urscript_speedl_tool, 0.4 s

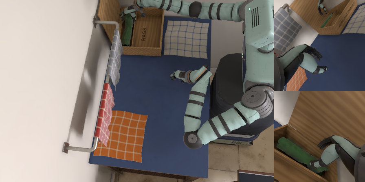R -162 1234 971, -11 99 -11, -98 -8 19, 52, tips 13 7 104, 18 71 105, 4 72 105. L 110 1239 571, -6 100 6, 90 8 -44, 30, tips 13 -18 104, 18 -61 105, 4 -60 105. Base. Camera 1364, -8 92 38, 100 9 0

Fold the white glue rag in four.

speedl(in_tool([0.016, -0.014, -0.032, -0.02, -0.04, -0.08]), a=5) # right
rq_move(90) # right
set_thumb([0.000, 0.000, 0.000]) # right
set_index([0.000, 0.000, 0.000]) # right
set_middle([0.000, 0.000, 0.000]) # right
speedl(in_tool([0.165, -0.026, 0.032, -0.08, 0.02, -0.17]), a=5) # left
rq_move(161) # left
set_thumb([0.000, 0.000, 0.000]) # left
set_index([0.000, 0.000, 0.000]) # left
set_middle([0.000, 0.000, 0.000]) # left
set_base([0.000, 0.000, 0.000])
